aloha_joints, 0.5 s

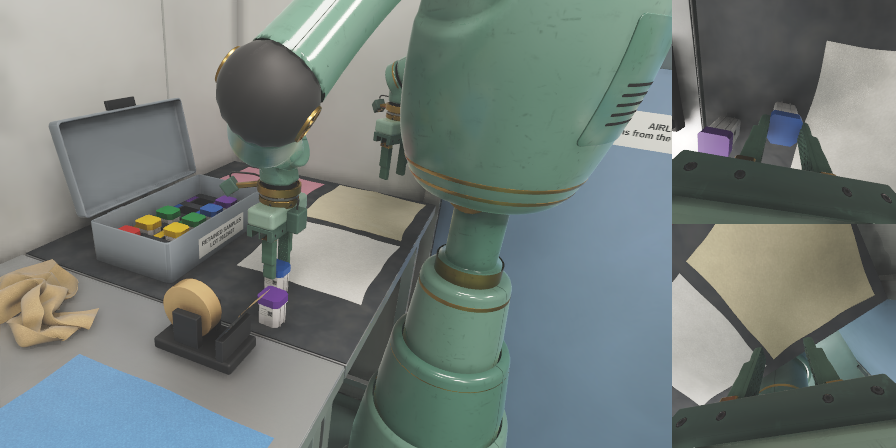R joints 1 4 -39 115 63 -146 99, 263 -68 130, 0 0 -100, 0 -100 0, 49. L joints -17 55 -33 118 55 -82 89, 189 314 49, 0 -1 -100, 36 -93 1, 35. Torso joints 539. Base. Camera -351 743 455, 63 -66 -42, -69 -72 9
[-0.294, 0.957, -0.568, 2.056, 0.969, -1.439, 1.547, 0.32, 0.020, 0.075, -0.675, 1.998, 1.092, -2.550, 1.727, 0.45, 0.539, 0.000, 0.000, 0.000]

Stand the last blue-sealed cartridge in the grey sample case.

[-0.305, 1.032, -0.535, 2.175, 1.042, -1.510, 1.627, 0.27, 0.020, 0.076, -0.675, 1.998, 1.092, -2.550, 1.726, 0.45, 0.539, 0.000, 0.000, 0.000]
